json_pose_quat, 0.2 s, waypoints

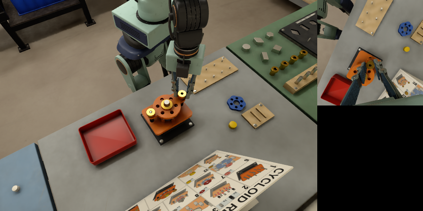R 337 -190 140, 1 0 -100, 87 50 1, 27. Base. Camera 566 -515 682, -39 36 -85, 73 69 -4
{"arm": {"position": [0.337, -0.190, 0.140], "rotation": [0.004, 0.501, 0.865, 0.001], "gripper": 0.027}, "base": [0.000, 0.000, 0.000]}

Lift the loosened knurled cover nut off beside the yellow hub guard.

{"arm": {"position": [0.336, -0.190, 0.153], "rotation": [0.004, 0.520, 0.854, 0.001], "gripper": 0.000}}
